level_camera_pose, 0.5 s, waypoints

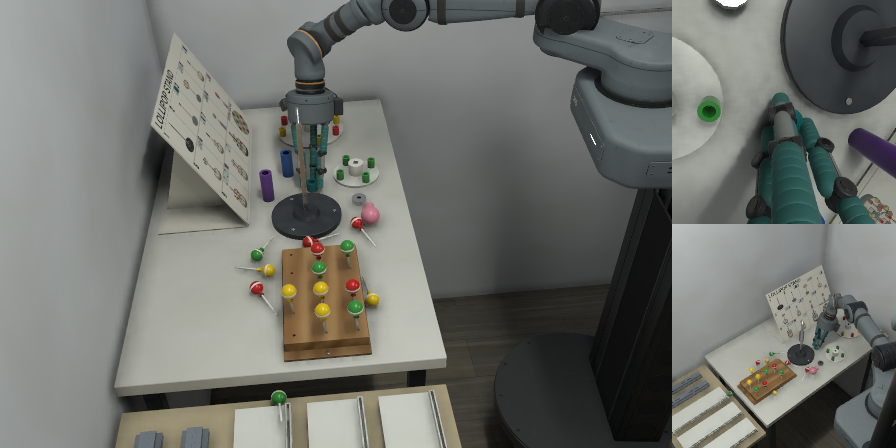R -93 885 1246, -3 95 -30, -10 -30 -95, 26. Base. Camera 906, -3 63 78, 100 4 0
R477721561497595470490470405026 B500500500

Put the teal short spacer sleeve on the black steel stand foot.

R478716558497594467491467406022
